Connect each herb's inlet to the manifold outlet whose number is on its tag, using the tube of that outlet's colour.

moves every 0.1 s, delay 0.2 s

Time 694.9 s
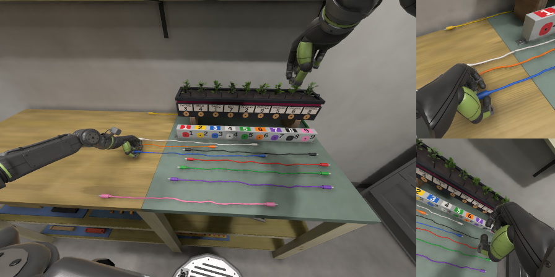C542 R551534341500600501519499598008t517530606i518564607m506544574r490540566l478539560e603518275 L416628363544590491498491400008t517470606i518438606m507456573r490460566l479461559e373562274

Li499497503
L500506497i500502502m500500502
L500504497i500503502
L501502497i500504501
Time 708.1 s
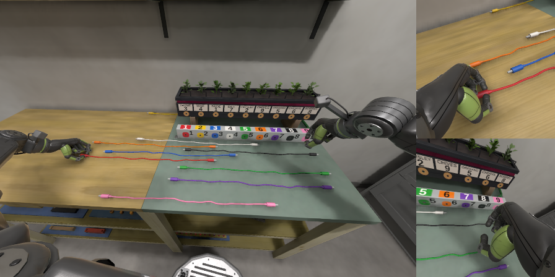C542 R585586341478597513550500587008t517530606i518564607m506544574r490540566l478539560e629550251 L355627355543590489496490401002t518466606i519443608m506455563r489457556l478459551e376566280

Lt501489495
Lt500495498i501505498
Lt500501500i501500500
Lt500503500i500497500
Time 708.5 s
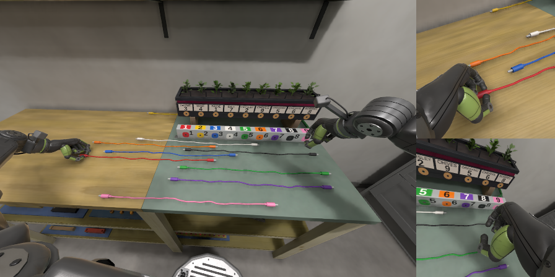C542 R585586341478597513550500587008t517530606i518564607m506544574r490540566l478539560e629550251 L356627355543590489496490401002t517466606i518443608m506455563r489457556l478459551e376566280

Lt500505500i500495500
Lt500505501i500495500
L501499499500500499500t500503500i500497500
Lt500499500i500497501
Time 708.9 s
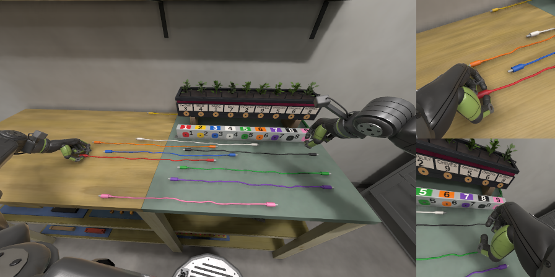C542 R585586341478597513550500587008t517530606i518564607m506544574r490540566l478539560e629550251 L355628355543590489496490401007t518470606i519440608m506455563r489457556l478459551e376566279

Lt500499500
Lt500499500i499498501
hold
Li499498501
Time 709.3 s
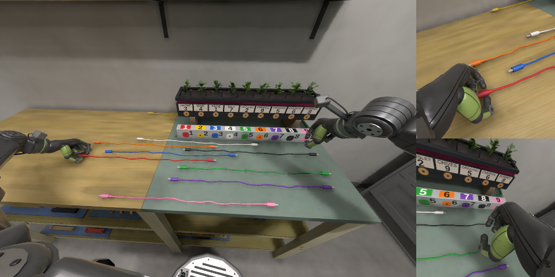C542 R585586341478597513550500587008t517530606i518564607m506544574r490540566l478539560e629550251 L356628355544589489496490401009t518470607i518438608m506455563r489457556l478459551e377567280

hold
L500493499
L500485499
L501477499i500499500m500501503r500501502l500501502
L501472498i500500499m500502507r500501504l501503503
L501478498m500502507r501503505l501502505
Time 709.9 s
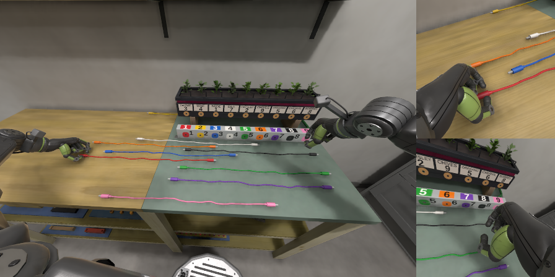C542 R585586341478597513550500587008t517530606i518564607m506544574r490540566l478539560e629550250 L356624355544589489496490401010t518470607i518436609m506455563r489457556l478459551e375564278

Lm500501507r500501506l501501503
L501497500500500500500m500500505r500500504l500500502
Lr500499503l500500502
Lm500499502r500500502
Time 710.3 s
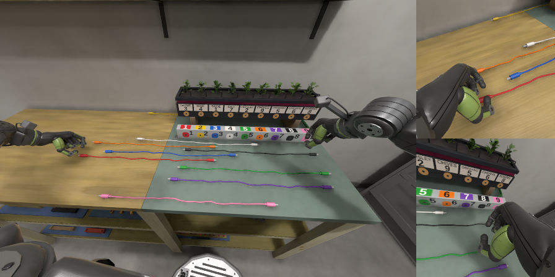C542 R585586341478597513550500587008t517530606i518564607m506544574r490540566l478539560e629550251 L355617355544589489496490401009t518470606i518436608m506457571r490460562l479461556e375562277

L501490498r500500502l501500502
L501478498l501500502
L513472501500501500500r500501501
L529472504500503500500l500500501
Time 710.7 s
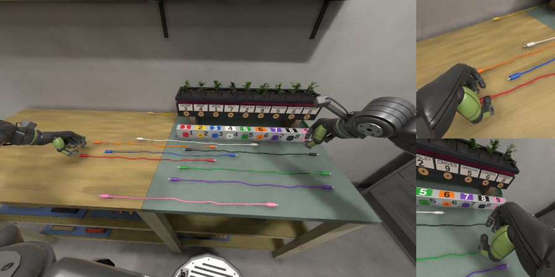C542 R586586341478597513550500587008t517530606i518564607m506544574r490540566l478539560e629550250 L356615355544589489496490401009t518470606i518436608m506456574r490459565l479461558e374561276

L542479506500504501500
L548487508500505501500
L551492509500506500500
L552494509500506499500
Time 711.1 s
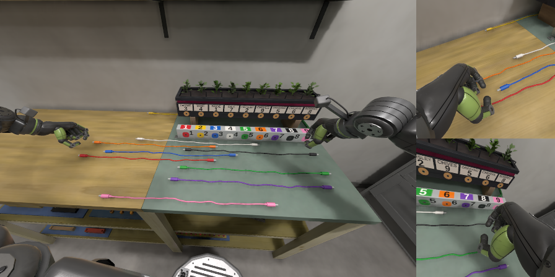C542 R586586341478597513550500587008t517530606i518564607m506544574r490540566l478539560e629550251 L369605358542590487491489401009t518470606i518436608m506456574r490460566l479461559e372558271

L551496509500506499500
L553497509501506500500
L552497508501506500500
L551497508500506500500
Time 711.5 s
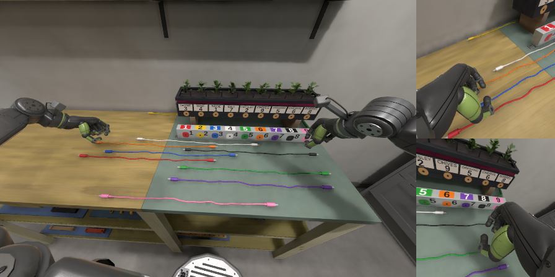C542 R585586341478597513550500587008t517530606i518564607m506544574r490540566l478539560e629550251 L392604362541589482482489402009t518470606i518436608m506456574r490460566l479461559e373559273

L551498509500506500500e508502518
L552498509500506499500
L551498509500506499500
L551499508500506500500
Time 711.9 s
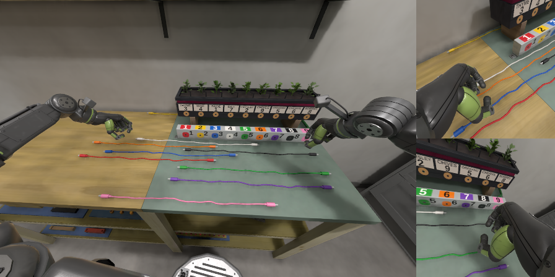C542 R585586341478597513550500587008t517530606i518564607m506544574r490540566l478539560e629550251 L414603367539589479473489404009t518470606i518436608m506456574r490460566l479461559e376560281

L550498508501505500500
L547498508501503500500
L539498506
L530499504500501500500
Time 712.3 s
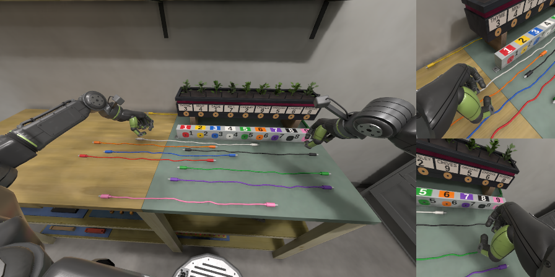C542 R585586341478597513550500587008t517530606i518564607m506544574r490540566l478539560e629550250 L436603371538589476465490407009t518470606i518436608m506456574r490460566l479461559e382563291

L517499502
hold
L500498499
hold
